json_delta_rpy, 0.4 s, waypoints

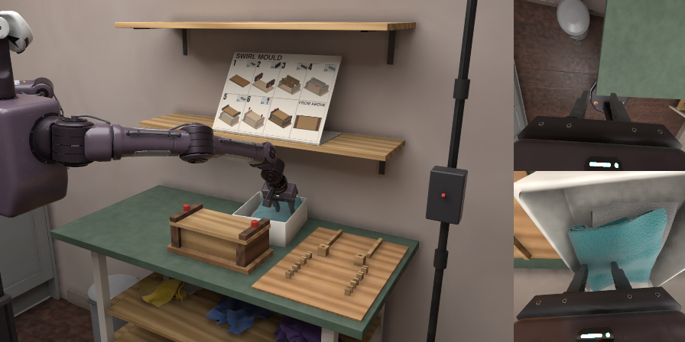R 738 -463 946, 54 4 -84, -12 99 -3, 43. L 445 300 1069, 1 -14 -99, 0 -99 14, 39. Base. Camera -702 -1145 1588, 84 46 -30, 48 -88 0

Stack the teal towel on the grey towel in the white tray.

{"right": {"position": {"x": 0.7, "y": -0.4, "z": -3.7}, "rotation": {"roll": 0.2, "pitch": 0.2, "yaw": 0.0}}, "left": {"position": {"x": 0.2, "y": 0.1, "z": -0.1}}}
